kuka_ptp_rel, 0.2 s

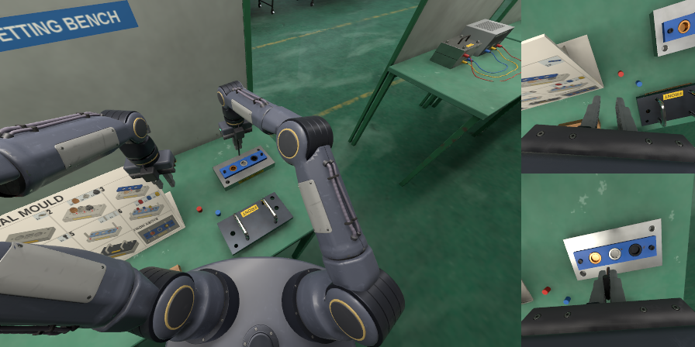R joints -31 70 0 41 -17 80 10, 584 91 166, -1 1 -100, 43 -90 -1, 5. L joints -10 4 -15 113 -21 63 16, 363 290 232, 0 0 -100, 20 -98 0, 24. Torso joints 577. Base. Head 0 54. Camera 46 2 731, 58 0 -81, 0 -100 0

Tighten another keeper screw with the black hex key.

R: PTP_REL {A1 4.46, A2 0.61, A3 -0.27, A4 -3.80, A5 -0.76, A6 1.98, A7 -6.98}
R: GRIP(0.0)
L: PTP_REL {A1 0.03, A2 -0.01, A3 -0.03, A4 0.00, A5 0.01, A6 -0.01, A7 -0.07}
